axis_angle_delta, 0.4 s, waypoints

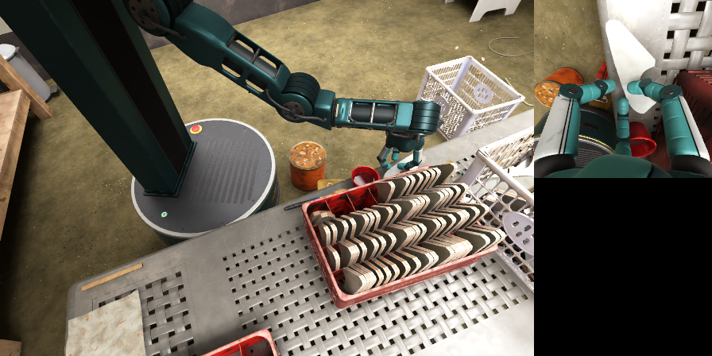R 627 -32 19, 3 -2 -100, -9 -100 2, 22, tips 0 -21 152, 14 8 149, -18 10 152. Camera 396 -575 697, -16 56 -81, 99 13 -10

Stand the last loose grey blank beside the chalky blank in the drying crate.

position: -0.4 0.3 -0.3; rotation: 0.00 0.01 1.00 17.2; gripper: 3.5; thumb: 0.0 -0.2 0.1; index: 1.3 0.8 0.7; middle: -0.2 0.2 0.1
